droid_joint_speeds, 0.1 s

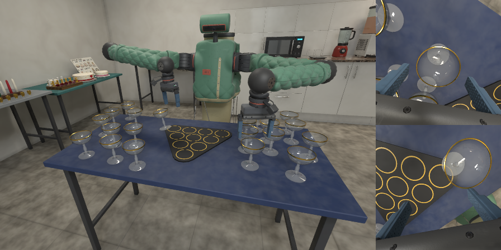R joints 109 49 -105 123 -80 77 -76, 636 -147 886, 1 9 -100, -53 -85 -9, 102. L joints 91 45 -87 86 -90 93 -122, 890 292 870, 0 0 -100, 28 -96 0, 102. Torso joints 497. Base. Camera 1589 241 1220, -87 -27 -42, -28 96 -3

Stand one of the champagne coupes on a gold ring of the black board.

[-0.03, 0.46, -0.04, 0.04, 0.03, -0.16, -0.43, 0.07, -0.01, 0.00, 0.00, 0.00, 0.00, -0.01, 0.00, 0.07, 0.005, 0.000, 0.000, 0.00]
